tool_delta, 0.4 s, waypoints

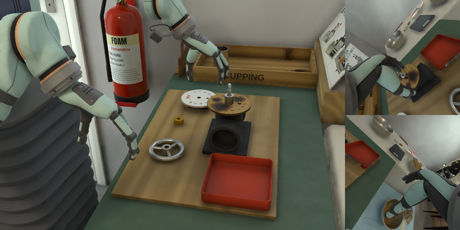R -125 363 526, 0 100 0, 93 0 -38, 81, tips 13 -10 103, 18 89 104, 3 90 105. L 60 402 842, 0 100 0, -97 0 24, 57, tips 13 -5 105, 18 -74 105, 3 -74 106. Base. Camera 599, -2 51 86, 100 5 0

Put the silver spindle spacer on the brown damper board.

R500500500 L470445502501500500501t500500500m500500500
